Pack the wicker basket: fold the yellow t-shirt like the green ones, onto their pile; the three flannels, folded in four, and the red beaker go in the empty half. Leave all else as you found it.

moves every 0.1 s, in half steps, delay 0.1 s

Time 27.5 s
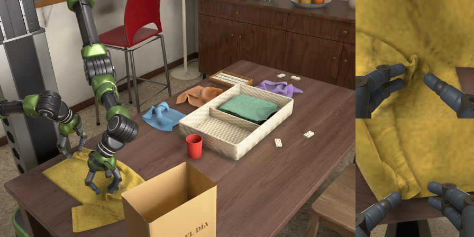C530 R388706548496600495433493426037t500472645i512526646m488526647e296655560 L427706491493600498406493467026t500521644i512479645m488478645e417637578

R493468495507500493500 L490466499503500492500i500495501m500495501
R496474498 L494472501503500494500t500505501
R498484500 Lt500502501
hold
hold
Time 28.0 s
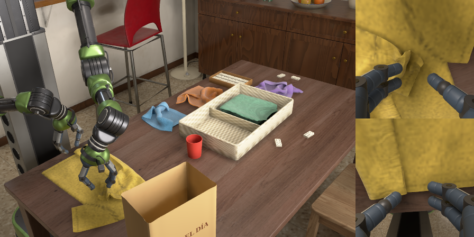C530 R387700546500600500433500426037t500472645i512526646m488526647e295655563 L425700490500600500406500466036t500527645i512474646m488474646e415637578

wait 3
L500496502
R503498506 L508488501498496500500
R509496511 L520478502498490500500
R516492521 L536462503500484500500
R523490528 L551450505500478500500
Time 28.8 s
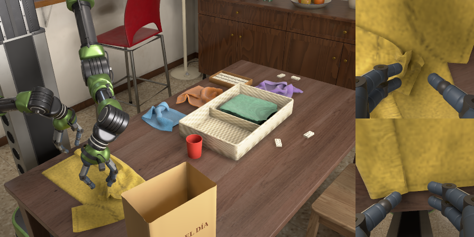C530 R387699547500600500433500426037t500472645i512526646m488526647e295655562 L427698490500600500406500465036t500527646i512474646m488474646e415637578

R529490531 L565438508500472500500
R531488535 L575436511500466500500
R531490535 L582440514500464500500
R531490535 L584448518500462498500
R529490531 L582458522500462498500
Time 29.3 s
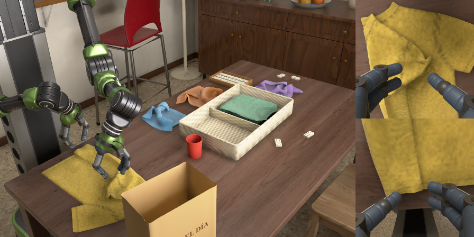C530 R393697553500600500433499426037t500472645i512526646m488526647e298656558 L440687491499600500415499447036t500527646i512474646m488474646e420637579

R527492530 L583466524500462500500
R527492528 L583472528500462500500
R525494526 L583476530500464500500
R522494522 L577480533500466500500
R518496520 L569486532500470500500
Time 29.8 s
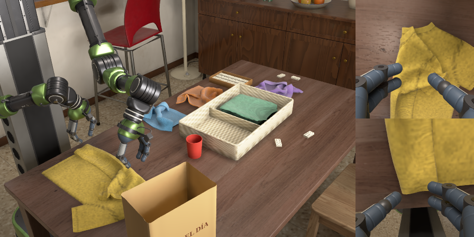C530 R399696558500600500433499426037t500472645i512526646m488526647e303657555 L457680495500600500432500426036t500527646i512474646m488474646e426637583

R513496515 L555490527500474498500
R509498511 L540494520500482498500
L523496514
L511498507500496500500
L502498502500498500500
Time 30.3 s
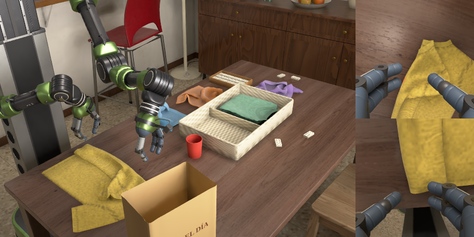C530 R402695561500600500433500426037t500472645i512526646m488526647e306658554 L468678500500600500446500416036t500527646i512474646m488474646e430638585

hold
hold
hold
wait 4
R494498497504500498500 L492500499500504500500
R489498493505500493500 L484500496500508500500
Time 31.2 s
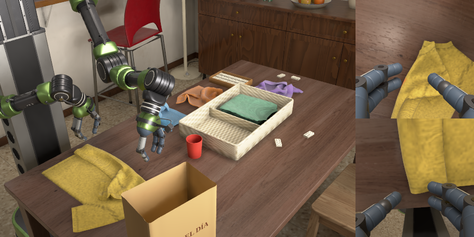C530 R402695561500600500433500426037t500472645i512526646m488526647e306658554 L469678500500600500446500416036t500527646i512474646m488474646e430637585

R482500484511500491500 L469502493500516500500
R478500478513500487500 L459504492500522500500
R471500473517500484500 L449510491500528500500
R469500471518500482500 L443516487500532500500
R469502471520500482500 L441520487500536500500
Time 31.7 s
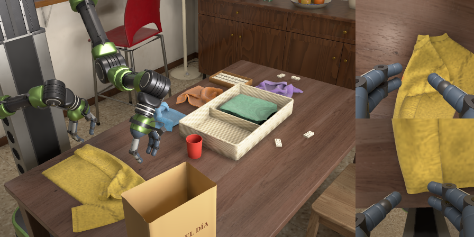C530 R399695558506600507433509426037t500472645i512526646m488526647e300657557 L463679499500600500437500422036t500527646i512474646m488474646e428638584

R471502471522500480500 L439524488500538500500
R475502474522500480500 L441526491500538500500
R478502478522500480500 L441530491500536500500
R480506482522500480500 L443534493500536500500
R482512484522500480500 L443538493500536500500
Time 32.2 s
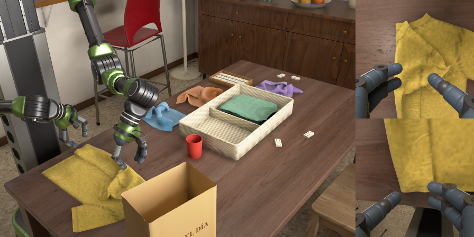C530 R394696552520595522436530429037t500472645i512526646m488526647e294654567 L451684496500600500420500441036t500527646i512474646m488474646e424638582

R484524483522500480500 L443544493500536500500
R485534485520500482500 L445550495500534500500
R489538487518500482500 L449552497500532500500
R491538491517500484500 L456550498500528500500
R493532495515500487500 L466540499498524502500
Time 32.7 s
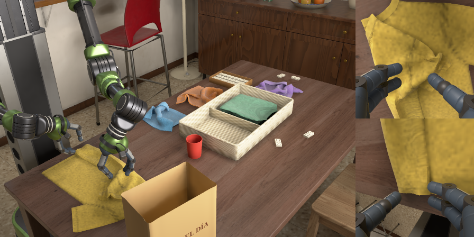C530 R391700549533587536441549435037t500472645i512526646m488526647e297653574 L440694495500600500407500462036t500527646i512474646m488474646e420638580

R496524498511500491500 L476532500498518502500
R496514500 L484518501
L492508503500504500500
hold
hold
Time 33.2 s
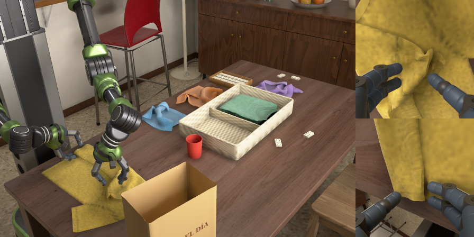C530 R390705548539582543445557439037t500472645i512526646m488526647e300654575 L435700495500600500404499474036t500527646i512474646m488474646e419637579

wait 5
R500502502 L498500500
R500504502498500502500 L496502498
R502508502494500505500 L492502497500502500500
R504508504493500507500 L489504495
R507508505491500507500 L487506493
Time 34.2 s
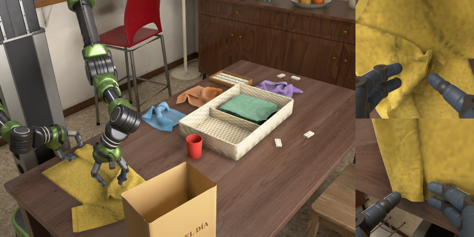C530 R390706548538583542444556439037t500472645i512526646m488526647e300654575 L434700494500600500404500474036t500527646i512474646m488474646e419637579

R507508507491500507500 L485510491500502500500
R509506509491500507500 L485510491
R509504511 L485512493500504500500
R511500515 L487514493
R514498517498500502500 L489516495
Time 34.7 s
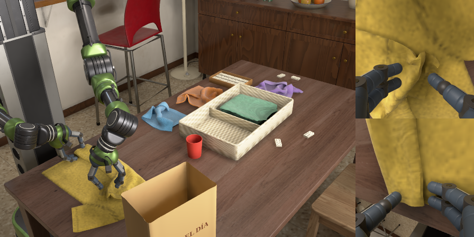C530 R392708549533587537442549435037t500472645i512526646m488526647e298654572 L431703492500600500403500475036t500527646i512474646m488474646e418635576

R514498519 L492518497498502500500
R514498519 L496518500
R514494519 L498518500
R514490517 L498518502
R511486515 L498516502
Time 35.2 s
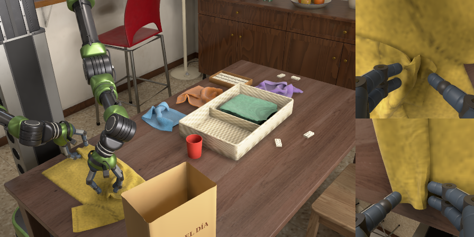C530 R395708552532588536441548435037t500472645i512526646m488526647e297654571 L430706491500600500403500477036t500527646i512474646m488474646e418635575

R509484513 L500512502
R507482511 L500510502
R507484509 L500506502
R505486508 L500504502
R505490506 L500502502
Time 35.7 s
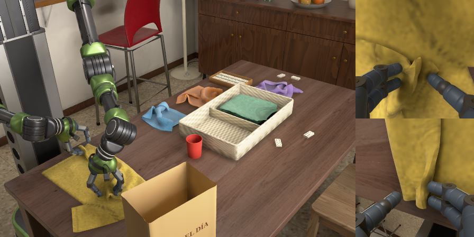C530 R397705555532588536441548435037t500472645i512526646m488526647e296654569 L430709491500600500403500477036t500527646i512474646m488474646e418634575

hold
R500496504
hold
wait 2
Rm500499500 Lt500499500i500501500m500501500
R498500500t500505500i500496500m500495500 Lt500495500i500505500m500505500
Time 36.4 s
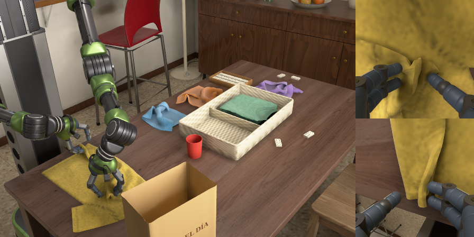C530 R397703555533587536441549435037t500472645i512526646m488526647e295654569 L430710491500600500403500477036t500527646i512474646m488474646e418634574

hold
R498502498t500505500i500496500m500495500 Lt500495500i500505500m500505500
R498502498t500505500i500496500m500495500 Lt500495500i500505500m500505500
R496502498t500505500i500496500m500495500 Lt500495500i500505500m500505500
R496502498t500505500i500496500m500495500 Lt500495500i500505500m500505500
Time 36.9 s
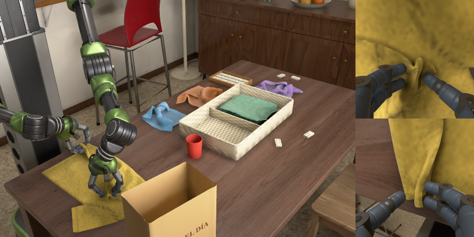C530 R397704555533587536441549435024t500479645i512521646m488519647e296654569 L430710491500600500403500477022t500520646i512481646m488481646e418634575

R496502498t500505500i500496500m500495500 Lt500495500i500505500m500505500
R496502498t500505500i500496500m500495500 Lt500495500i500505500m500505500
Rt500505500i500496500m500495500 Lt500495500i500505500m500505500
R496502498t500505500i500496500m500495500 Lt500494500i500505500m500505500
Rt500505500i500496500m500494500 Lt500494500i500505500m500505500
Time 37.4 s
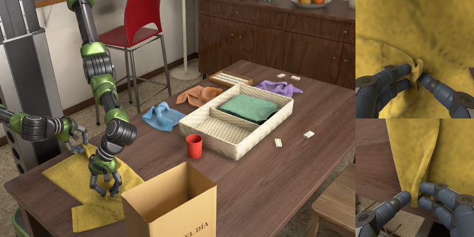C530 R396704554533587536441549435010t500487645i512515646m488512647e296654570 L430710491500600500403500477008t500513646i512487647m488488647e418634575

R496502498t500505500i500496500m500494500 Lt500494500i500505500m500505500
Rt500505500i500496500m500494499 Lt500494500i500506500m500506500
R498500500t500505500i500496500m500494499 Lt500493499i500507499m500506499
Rt500505500i500495500m500494500 Lt500497499i500508499m500508499
Rt500506500i500495500 Li500509498m500508498
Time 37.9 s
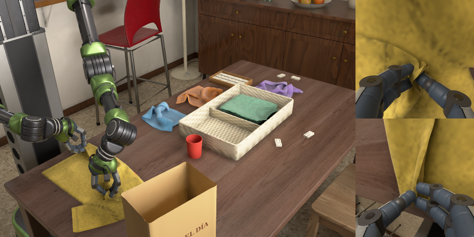C530 R396705554533587536441549435000t500493646i512509647m488506648e296654570 L430710491500600500403500477000t500509647i512491648m488491648e418634575

Ri500495500 Lt500495498i500505498m500506498
Ri500495500 Lt500483492i500512494m500511494
Rt500503498i500495500 L498500502t500472484i500521489m500520489
Rt500505498i500497500 Lt500466477i500527484m500526484
Rt500516492i500491495m500485493 Lm500526485
Rt500526484i500483490m500477487
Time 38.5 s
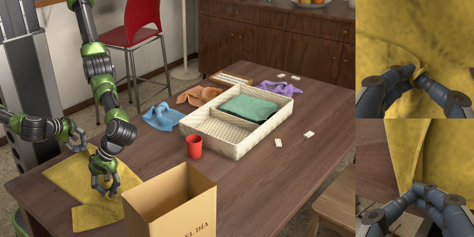C530 R396705554532587536441549435000t500494647i512504647m488506649e296654570 L430710491500600500403500477000t500507646i512493648m488493647e418634574

Rt500533477i500477486m500470482 Lt500468479
Rt500529479i500478487m500474484
Ri500480488m500477486
Rt500520485m500483489
Ri500486491
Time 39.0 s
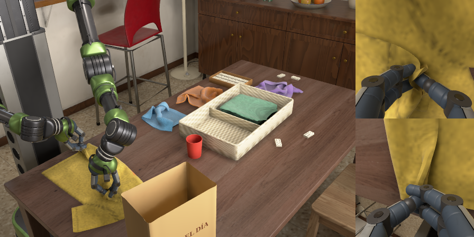C530 R396704554533587536441549435000t500508640i512496643m488492642e296654570 L430710491500600500403500477000t500507646i512493648m488494647e418634575

hold
Rm500486491
hold
Rt500487506i500508505m500512505
Ri500509505
Rt500488504
Rt500515490i500490494m500487493
Rt500522485i500485491m500482490
Rt500519486i500487492m500485491
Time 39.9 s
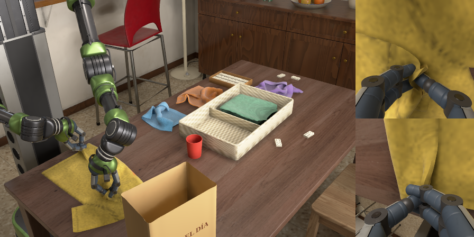C530 R396704554533587536441549435000t500506640i512497643m488493642e296654570 L430710491500600500403500477000t500507646i512493648m488494647e418634574

R498494500t500504496i500499498m500499498
R496488498t500481504i500517503m500520503
R491482495t500470506i500525504m500526504
R489480491t500472506i500525505
R487480489t500472507i500523506
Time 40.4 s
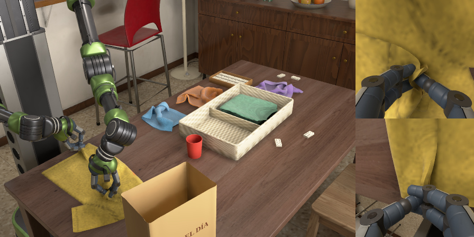C530 R395703553533587536441549435000t500501639i512502641m488498640e296654570 L430710491500600500403500477000t500507646i512493648m488494647e418634574

R485482489i500515503m500522505
R485486491
R487490491
R489496491
R489504491t500499500
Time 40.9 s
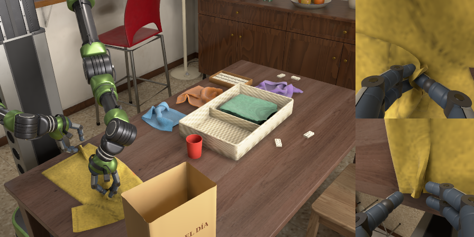C530 R392700551533587536441549435031t500476645i512523647m488523647e296653573 L430710491500600500403500477000t500507646i512493648m488494647e418634574

R489514491
R491522493
R496526496496500502500
R498526500492500505500
R502526504489500509500
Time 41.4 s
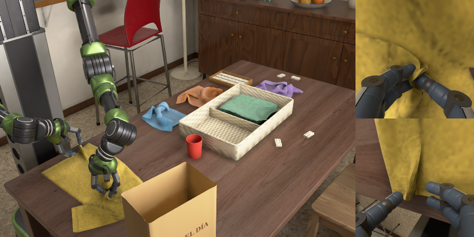C530 R391703549532588535441548435032t500475645i512524647m488524647e297653574 L430710491500600500403500477000t500507646i512493648m488494647e418634574

R505526508485500513500
R509522511483500516500
R511516515485500513500
R514508517
R514502519494500505500
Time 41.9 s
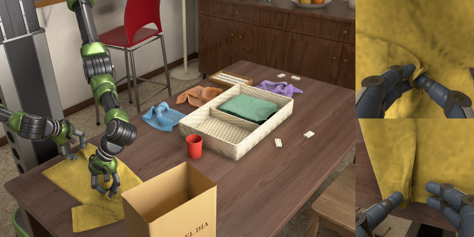C530 R392708550524593527437536431032t500475645i512524647m488524647e296654570 L430710491500600500403500477000t500507646i512493648m488494647e418634574

R516500521494500505500
R518498522491500507500
R518498522483500514500
R518496522478500518500
R516494519479500516500
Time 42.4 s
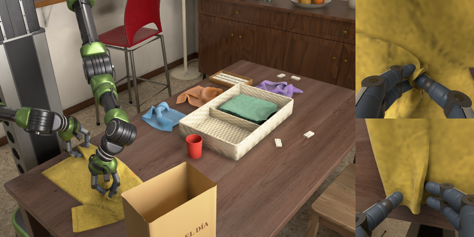C530 R395708554518596520435527429032t500475645i512524647m488524647e295654565 L430710491500600500403500477000t500507646i512493648m488494647e418634575

R512492517
R507490511494500505500
R505490508
hold
hold
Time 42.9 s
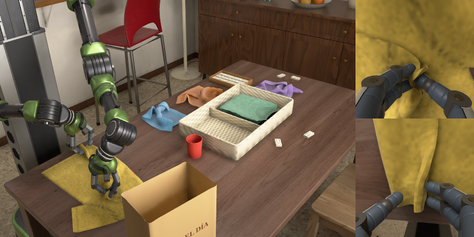C530 R397707556512598513434518427032t500475645i512524647m488524647e296655560 L430710491500600500403500477000t500507646i512493648m488494647e418634575

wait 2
R498500502t500504500i500495500m500495500
R496502500
R496504498t500504500i500495500m500495500
R496506498t500504500i500495500m500495500
R496504498t500504500i500495500m500495500
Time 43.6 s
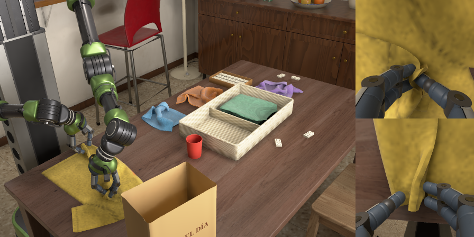C530 R397707556512598513434518427024t500479645i512519647m488520647e296655560 L430710491500600500403500477000t500507646i512493648m488494647e418634575

R496502498t500504500i500495500m500495500
R496500498t500504500i500495500m500495500
R498500498t500504500i500495500m500495500
R498500498t500504500i500495500m500495500
R498500498t500504500i500494500m500495500
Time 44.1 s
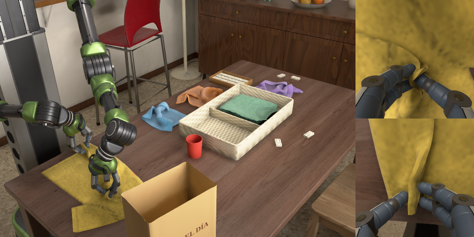C530 R396708555512598513434518427011t500485645i512512647m488512647e296655561 L430710491500600500403500477000t500507646i512493648m488494647e418634575

Rt500504500i500494500m500495500
Rt500504500i500494500m500495500
Rt500504500i500494500m500495500
Rt500505500i500494499m500494499
Rt500505500i500495499m500494500
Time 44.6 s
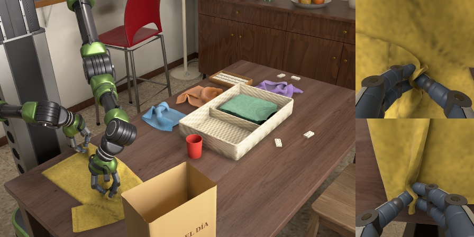C530 R396708555512598513434518427000t500490646i512504648m488505647e296655561 L430710491500600500403500477000t500507646i512493648m488494647e418634575

Rt500504500
Rt500513494i500488495m500489495
Rt500525486i500479489m500480489
Rt500533478i500472483m500473483
Rt500532479m500474484
hold
Ri500473484
R498498502 L500494502
R498494502 L500488504500496500500
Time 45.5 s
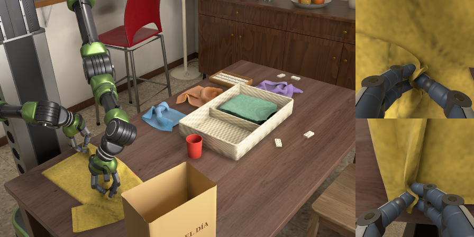C530 R396708555512598513434518427000t500492646i512503648m488503647e296655561 L430710491500600500403500477000t500507646i512493648m488494647e418634575

R500490504498500500500 L503476506500492500500
R503486506 L505466508500488500500
R505482508496500502500 L509456511500484500500
R505480510 L513452515500480500500
R507478511496500502500 L520448518500478500500
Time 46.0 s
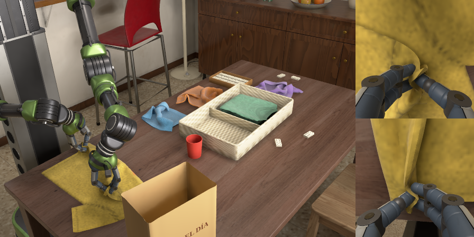C530 R396706555511599512434517427000t500492646i512503648m488503647e296655561 L431705492500600500404500471000t500507646i512493648m488494647e417636577

R509480513 L526450524500478500500
R512480517496500502500 L531450527500478500500
R512482519 L535456531502480500500
R514482521496500504500 L537458533500480500500
R514484521 L539464534500482500500
